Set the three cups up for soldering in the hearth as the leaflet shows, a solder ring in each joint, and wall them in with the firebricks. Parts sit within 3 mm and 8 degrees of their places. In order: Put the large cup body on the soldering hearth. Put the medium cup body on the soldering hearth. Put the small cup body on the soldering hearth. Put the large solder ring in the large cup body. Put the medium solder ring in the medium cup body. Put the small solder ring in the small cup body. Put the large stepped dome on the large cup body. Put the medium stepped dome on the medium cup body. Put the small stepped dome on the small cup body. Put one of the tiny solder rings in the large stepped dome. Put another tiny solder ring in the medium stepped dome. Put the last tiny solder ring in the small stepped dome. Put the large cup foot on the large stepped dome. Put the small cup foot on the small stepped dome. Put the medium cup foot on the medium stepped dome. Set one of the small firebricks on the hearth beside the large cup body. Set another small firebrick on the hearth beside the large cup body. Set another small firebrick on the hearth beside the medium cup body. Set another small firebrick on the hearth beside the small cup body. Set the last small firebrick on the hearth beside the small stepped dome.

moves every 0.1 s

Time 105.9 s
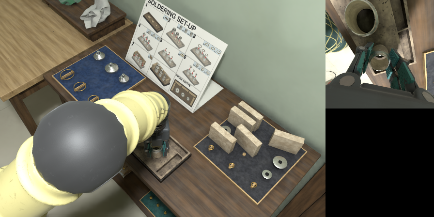C553 R495727382500600500600500509041e474584300

hold
R500500501
hold
R499501501
R499502501
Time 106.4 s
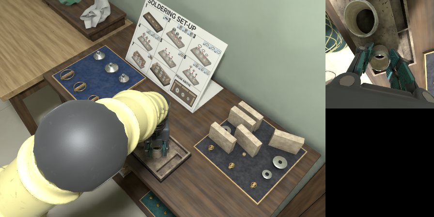C553 R495728382500600500600500509041e474584300

hold
R500501500
R499502500
R499503500
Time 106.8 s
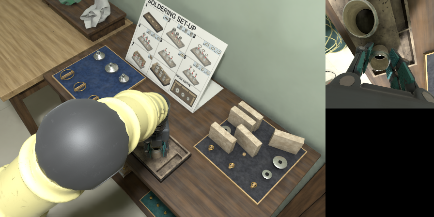C553 R495729382500600500600500509041e474585301

R499503500
R499503500
R500503500
R500502501
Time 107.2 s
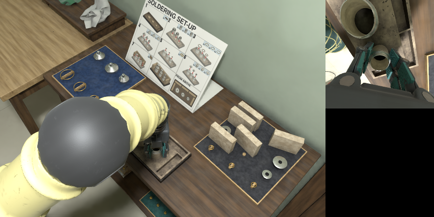C553 R495731382500600500600500509041e475585302

R500501501
hold
hold
R500500500500500500514
R500500500500500500511
